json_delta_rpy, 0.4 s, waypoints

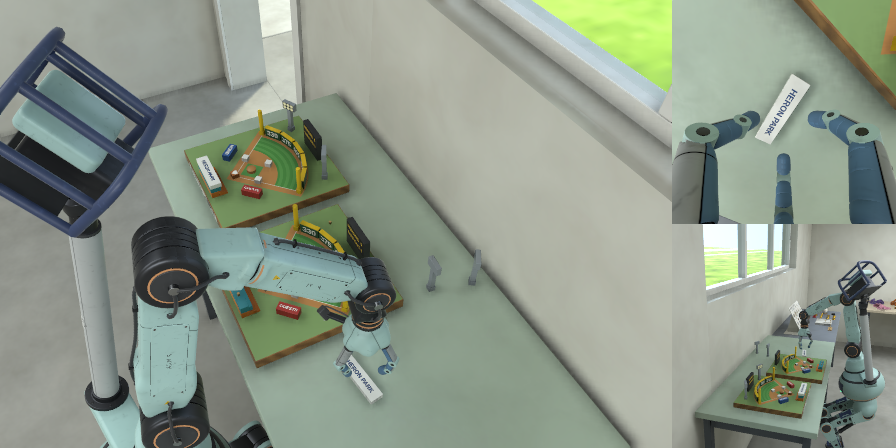R 323 -117 66, -2 0 -100, 100 -5 -2, 63, tips 0 -39 147, 34 20 147, -35 19 146. Base. Camera -93 -579 1154, 41 54 -74, 79 -61 -1

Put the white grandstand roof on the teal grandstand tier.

{"arm": {"position": {"x": -0.3, "y": -0.2, "z": -34.8}, "rotation": {"roll": -0.2, "pitch": 0.1, "yaw": -0.1}, "thumb": {"thumb_x": 0.0, "thumb_y": -0.1, "thumb_z": 0.0}, "index": {"index_x": 0.3, "index_y": 0.0, "index_z": 0.0}, "middle": {"middle_x": -0.2, "middle_y": 0.1, "middle_z": 0.0}}, "base": {"forward": 0.0, "left": -0.1, "turn_left": 0.0}}
